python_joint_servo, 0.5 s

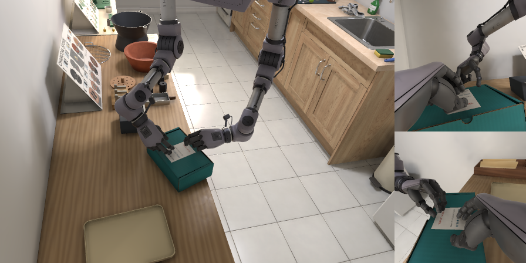R joints 4 -11 78 36 -83 -35, 359 -29 900, -50 37 -78, 69 72 -10, 44, tips 15 19 124, 23 75 125, 5 81 127, -11 40 66, -27 37 59. L joints -17 2 84 99 -53 -84, 320 45 905, 20 -74 -64, -73 32 -60, 16, tips 15 -31 125, 22 -62 125, 5 -62 125, -11 -40 66, -27 -38 59. Torso joints 760. Base. Camera 1135 353 1748, -70 -24 -67, -39 92 8
right.servo_j([0.072, -0.190, 1.369, 0.629, -1.442, -0.619])
right.gripper.move(0.044)
right.move_thumb(0.015, 0.019, 0.124)
right.move_index(0.023, 0.075, 0.125)
right.move_middle(0.005, 0.081, 0.127)
right.move_ring(-0.011, 0.040, 0.066)
right.move_little(-0.027, 0.037, 0.059)
left.servo_j([-0.304, 0.041, 1.472, 1.733, -0.919, -1.462])
left.gripper.move(0.016)
left.move_thumb(0.015, -0.031, 0.125)
left.move_index(0.022, -0.062, 0.125)
left.move_middle(0.005, -0.062, 0.125)
left.move_ring(-0.011, -0.040, 0.066)
left.move_little(-0.027, -0.038, 0.059)
torso.move(0.760)
base.move(0.000, 0.000, 0.000)

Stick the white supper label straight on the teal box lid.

right.servo_j([0.071, -0.190, 1.363, 0.624, -1.440, -0.617])
right.gripper.move(0.043)
right.move_index(0.023, 0.074, 0.125)
right.move_middle(0.005, 0.079, 0.127)
right.move_little(-0.027, 0.038, 0.060)
left.servo_j([-0.382, 0.055, 1.635, 1.600, -0.932, -1.388])
left.move_index(0.021, -0.062, 0.125)
left.move_middle(0.005, -0.061, 0.125)
left.move_ring(-0.012, -0.040, 0.065)
